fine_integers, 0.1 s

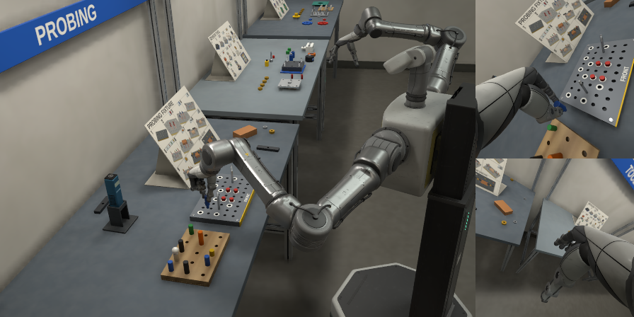R 508 -443 298, 0 0 -100, 100 0 0, 104, tips 9 -10 133, 25 112 135, 7 113 135, -11 113 131. L 534 555 129, -1 1 -100, -96 27 1, 3, tips 16 -36 134, 17 -63 135, 7 -48 72, -11 -44 63. Base. Camera -357 1548 1000, 53 -70 -48, -81 -58 -5
50828,-44256,29769,-22207,-22215,41,10370,877,-988,13310,2490,11224,13492,654,11268,13535,-1139,11307,13135,53366,55481,12931,19022,-24981,-141,304,1617,-3609,13416,1698,-6316,13549,700,-4750,7171,-1063,-4438,6303,0,0,0

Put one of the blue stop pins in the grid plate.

50851,-44269,29759,-22202,-22214,11,10370,878,-985,13311,2491,11221,13493,655,11266,13535,-1140,11305,13136,55943,50843,13930,19026,-24988,-29,0,1717,-4709,13116,1833,-5382,13235,700,-4750,6871,-1061,-4480,6095,-16,-6,2
